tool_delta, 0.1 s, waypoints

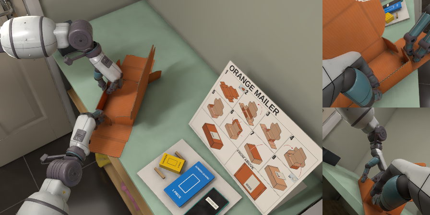R -239 1090 724, 27 66 70, 24 -75 62, 0, tips 19 52 152, 31 65 155, 6 67 154. L -210 1085 871, -15 99 4, -93 -15 34, 0, tips 22 -45 152, 27 -63 154, 7 -62 152. Base. Camera 1932, 0 81 58, 100 0 0

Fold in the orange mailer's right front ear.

R509538546501500500501t502502499i500498499m500501501 L501503516499500500500t504475490i502520491m500504498 B500500500
